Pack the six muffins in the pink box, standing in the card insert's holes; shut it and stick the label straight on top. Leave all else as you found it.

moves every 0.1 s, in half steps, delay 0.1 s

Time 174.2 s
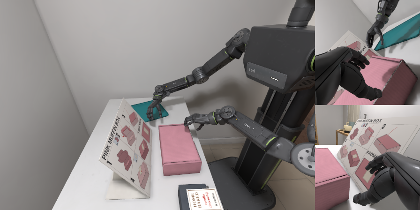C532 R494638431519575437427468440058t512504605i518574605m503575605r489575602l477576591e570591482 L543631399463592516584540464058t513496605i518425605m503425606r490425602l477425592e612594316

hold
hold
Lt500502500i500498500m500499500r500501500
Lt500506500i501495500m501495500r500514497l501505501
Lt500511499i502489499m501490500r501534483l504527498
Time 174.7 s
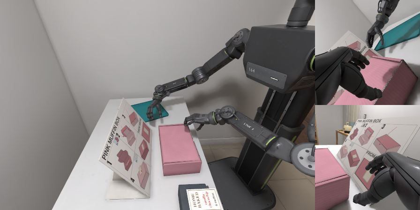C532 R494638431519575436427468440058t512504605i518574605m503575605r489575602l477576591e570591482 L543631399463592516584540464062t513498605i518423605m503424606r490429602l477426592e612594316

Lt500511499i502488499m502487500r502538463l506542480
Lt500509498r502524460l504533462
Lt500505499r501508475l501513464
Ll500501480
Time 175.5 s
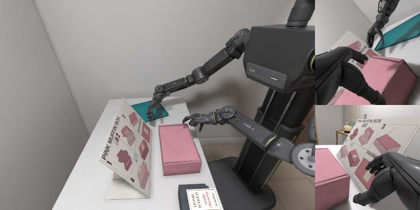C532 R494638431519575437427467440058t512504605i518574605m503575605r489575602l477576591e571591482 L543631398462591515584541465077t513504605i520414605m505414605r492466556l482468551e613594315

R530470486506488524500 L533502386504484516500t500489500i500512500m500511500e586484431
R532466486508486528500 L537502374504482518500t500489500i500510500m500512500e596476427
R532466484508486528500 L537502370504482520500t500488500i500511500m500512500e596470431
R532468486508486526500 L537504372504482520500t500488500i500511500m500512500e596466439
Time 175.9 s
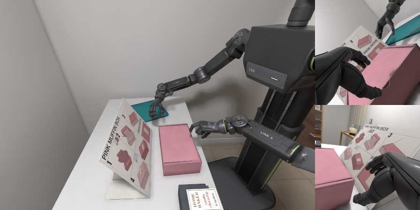C532 R498633429512580441437460433058t512504605i518575605m503575605r489575602l477576591e576593487 L548631379453587513583549474048t513490605i520430606m505429605r492466555l482467550e628591303

R532470486508486526500 L537504372504482520500t500490500i500511500m500512500
R532470486506486526500 L537504372502482518500t500498499i500501499m500502499
R532470486506486526500 L537504370502480518500t500491498i500504499m500504499r500500498l500500499
R532470486506484526500e522504514 L537504370502480518500t500498500i500503500m500502500r500499500l501500500e572450460
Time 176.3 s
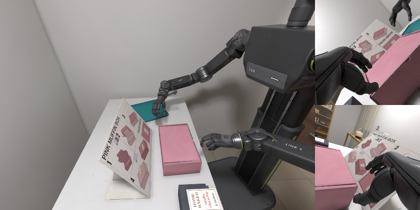C532 R503629427504583445449455427058t512504605i518575605m503575605r489575602l477576591e580593492 L554631358443581509580558483031t513481604i520437605m505438605r492466555l482467550e643584295

R532468486508484526500 L537504372504480520500t500496500i500504500m500504500e562448464
R532470488508486526500 L535504372504482520500t500502501i500500501m500501501r500500501l500500501
R530468488508486526500 L535504374504482520500t500498500i500501500m500501500
R532470488506486526500 L535504372502482518500t500501500
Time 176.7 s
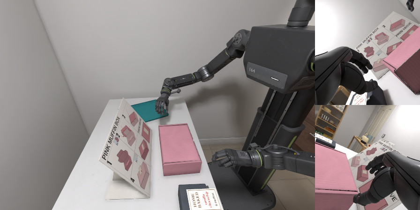C532 R507624425496586449462451421058t512504605i518575605m503575605r489575602l477576591e584593495 L559632337434575505574567493026t513479604i520440606m505441605r492466556l482467550e652575289

R532470486506486526500 L537502374502482518500
R532472486506486526500 L535502380502482518500
R522478490504490518500 L525500414502486514500
L514500452
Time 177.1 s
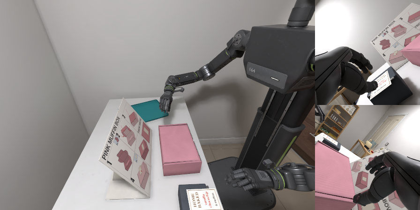C532 R512619423487587452475450417058t512504605i518575605m503575605r489575602l477576591e587592498 L564632317427568499568573500026t513480604i520441605m505441605r492466556l482467550e657568286

hold
hold
hold
hold
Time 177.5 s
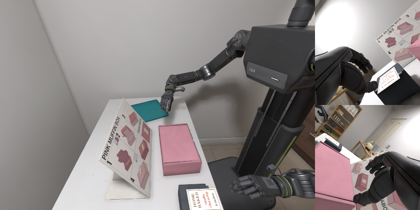C532 R512619423486586452476450417058t512504605i518575605m503575605r489575602l477576591e587592498 L565632315426567498567574502026t513480604i520441605m505441605r492466556l482467550e657568286

hold
hold
R502500502 L500500504
hold
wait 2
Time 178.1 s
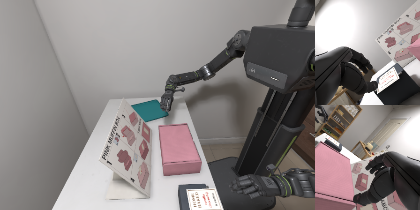C532 R512619423487586452476450417058t512504605i518575605m503575605r489575602l477576591e587592498 L565632315426567498567574502026t513480604i520441605m505441605r492466556l482467550e657568286

hold
L488528498500500514500
L476556498500500526500
L466576500500500534500
L462572502500500532500
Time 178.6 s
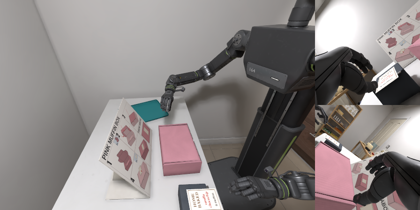C532 R512619423486586452476450417058t512504605i518575605m503575605r489575602l477576591e587592498 L562637315420561498560580502026t513480604i520441605m505441605r492466556l482467550e654578291

L460550502500500522500
L458528502500500512500
L458512502
L460506500
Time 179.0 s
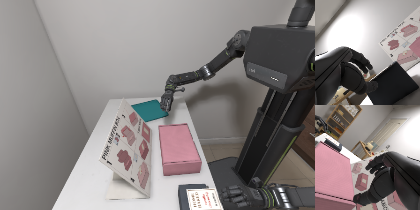C532 R512619423487586452476450417058t512504605i518575605m503575605r489575602l477576591e587592498 L555645315413550498550587501026t513480604i520441605m505441605r492466556l482467550e648587298

L472502500
hold
L496498500
hold
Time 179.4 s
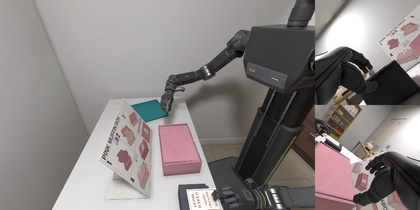C532 R512619423487586452476450417058t512504605i518575605m503575605r489575602l477576591e587592498 L550646315413550498550587502026t513480604i520441605m505441605r492466556l482467550e645589299

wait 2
Lt500498500i500502500m500502500
Lt500496500i500505500m500505500
Lt500496500
Lt500496500i500505500m500505500
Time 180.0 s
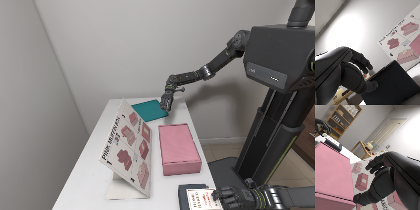C532 R512619423487586452476450417058t512504605i518575605m503575605r489575602l477576591e587592498 L550646315413550498550587502020t513477604i520445605m505445605r492466556l482467550e645589299

Lt500497500i500505500m500505500
Lt500497500i500505500m500505500
Lt500496500i500505500m500505500
Li500505500m500505500
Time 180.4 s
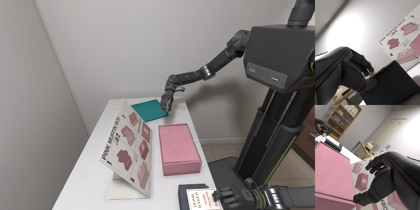C532 R512619423487586452476450417058t512504605i518575605m503575605r489575602l477576591e587592498 L550646315413550498550587502010t513473604i520450605m505451605r492466556l482467550e645589299

Lt499496500i500505500m500505500
Lt499496500i500506500m500505500
Lt500496500m500504500
Lt500498499i500502499m500501499
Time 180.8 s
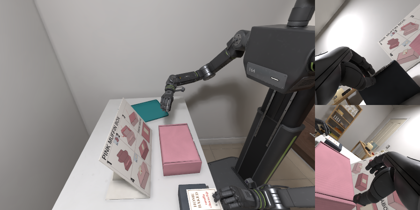C532 R512619423487586452476450417058t512504605i518575605m503575605r489575602l477576591e587592498 L550646315413550498550587502002t512470605i520456606m505456606r492466556l482467550e646589299

Lt501493498i499503498m500503498r500500499l500500499
Lt501489496i498505498m499505497r500500497l501500498
L502498500t502487495
L502486500i499504498l501500498
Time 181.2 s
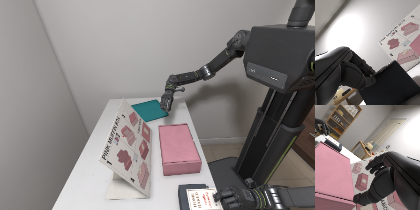C532 R512619423487586452476450417058t512504605i518575605m503575605r489575602l477576591e587592498 L550646315413550498550587502000t512469604i520458606m505456605r492466554l482467549e645589299

L500472500t502490496i499504497m500505497r500500498l501500498
L496454500r500500498
L490444502t501490497i499506497m500505498r500500498l500500498
L484434502r500500498l500500498
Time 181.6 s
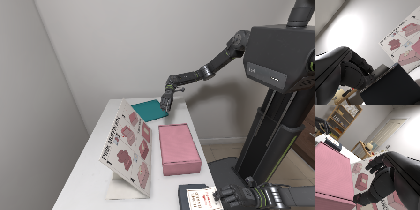C532 R512619423487586452476450417058t512504605i518575605m503575605r489575602l477576591e587592498 L549641315414550498550587502000t513467603i520457605m505457604r492466552l483467547e647585296

L476430504
L468428512r500500498l500500498e492474478
L466430530498500502500
L466434564498500504500
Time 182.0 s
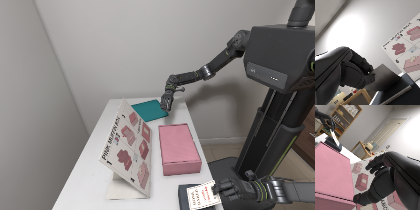C532 R512619423487586452476450417058t512504605i518575605m503575605r489575602l477576591e587592498 L545630316414550498550586502000t513466604i521458605m505457605r492467549l482467544e647581292

L471442596498500506500m499506497r500499499l500499499
L473452618500498508500
L475462626
L477476624500498506500
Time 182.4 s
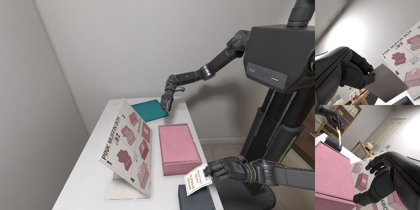C532 R512619423487586452476450417058t512504605i518575605m503575605r489575602l477576591e587592498 L540621331412548497548588501000t513467604i521458605m504458605r492466548l482466543e645587297

L477486618500498504500r499499499l500499499
L477496616500498504500
L477498614500498504500
L477500614500498504500e460550578
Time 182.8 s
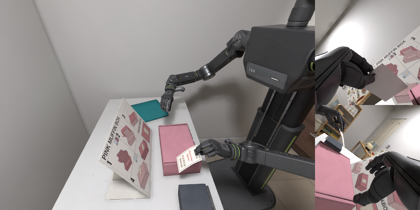C532 R512619423487586452476450417058t512504605i518575605m503575605r489575602l477576591e587592498 L536619350411546495546589502000t513467604i521458605m504458605r491465547l482465543e640597308

L479500614e458544580
L479502614500498504500
L479502614
L479502614500498504500
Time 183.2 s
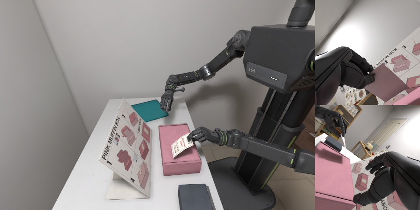C532 R512619423487586452476450417058t512504605i518575605m503575605r489575602l477576591e587592498 L531619369410544494544590502000t513467604i521458605m504458605r491465547l482465542e633604322

L479500608
L486500578
L494498542
hold
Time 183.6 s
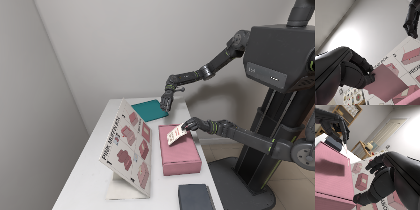C532 R512619423487586451476450417058t512504605i518575605m503575605r489575602l477576591e587592498 L528620385410542493542591503000t513467604i521458605m504458605r491465547l482465542e628608334

R502498498
Lt500491497r500499500
hold
hold
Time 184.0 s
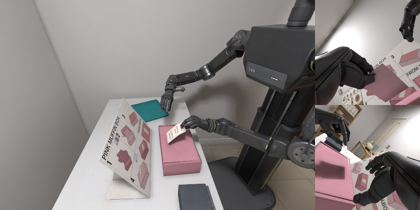C532 R512619423487586451476450417058t512504605i518575605m503575605r489575602l477576591e587592498 L528620386410543493543590503000t513467604i521458605m504458605r491464547l482465542e628608334

hold
hold
L502498496
hold
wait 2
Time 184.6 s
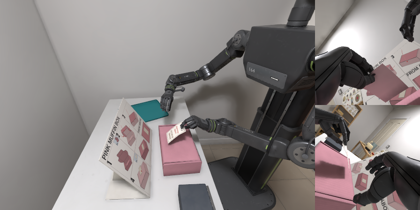C532 R512619423487586451476450417058t512504605i518575605m503575605r489575602l477576591e587592498 L528619385410543493543590503000t513467604i521458605m504458605r491464547l482465542e628608334

R498504468 L498516500502498502500t500489496i497507497m500507496
R494510436 L494530500t500486494i497508496m500508495
R491514410 L494536500t501485494
R489514402 L498532498i498508497
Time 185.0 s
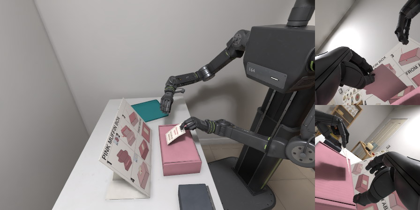C532 R511621416487586451476450417058t512504605i518575605m503575605r489575602l477576591e584594493 L527623386409542493542591504000t512466604i520458605m504458605r491464547l482465542e627608336

R489514400502500502500 L508528498500500496500
R489514400 L518528500500500494500
R489514400 L522528500502500492500
R491516400 L524530500502500492500
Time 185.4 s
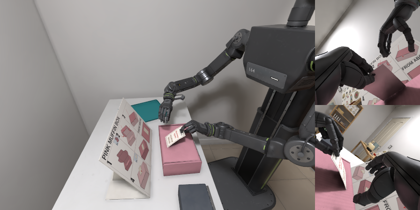C532 R509623399487587452477450416058t512504605i518575605m503575605r489575602l477576591e578596483 L529628386411544493544590504000t512467604i520459605m504458605r491464547l482465542e628608336

R493526404 L520532500502500490500
R499536410 L518534500500500488500
R503546414 L514534500500500486500
R506554422 L512530500500500488500
